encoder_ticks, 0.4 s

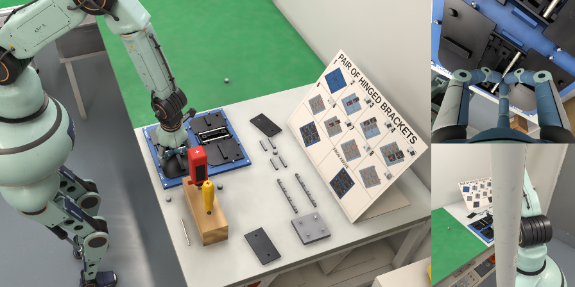R joints 31 43 115 30 24 31, 369 -191 819, 3 17 -98, -1 -99 -17, 4, tips 0 -11 131, 7 6 131, -7 6 131. Torso joints 310. Base. Camera 152 -1147 1927, 24 63 -74, 93 -36 -1
2406,2535,3359,2391,2325,2399,4,0,-11,131,7,6,131,-7,6,131,310,0,0,2048

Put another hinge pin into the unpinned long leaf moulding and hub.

2407,2535,3359,2392,2325,2398,13,0,-15,132,13,7,132,-13,7,132,310,0,0,2048
